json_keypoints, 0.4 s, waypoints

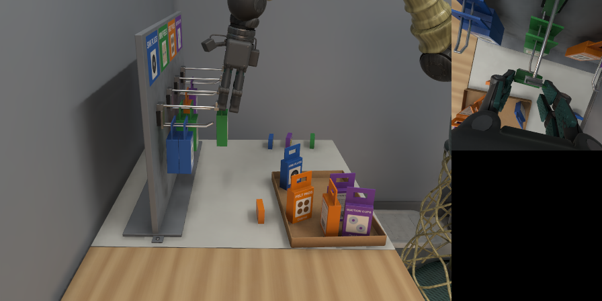R 865 -310 248, 14 -11 -98, -60 -80 0, 55. Camera 1418 489 522, -52 -76 -38, -83 56 -1
{"arm": {"points": [847.6, -296.9, 366.2, 887.0, -279.8, 248.1, 842.3, -339.4, 248.0]}}

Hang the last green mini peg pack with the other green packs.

{"arm": {"points": [866.6, -311.6, 361.0, 905.5, -295.5, 243.0, 862.4, -353.2, 242.9]}}
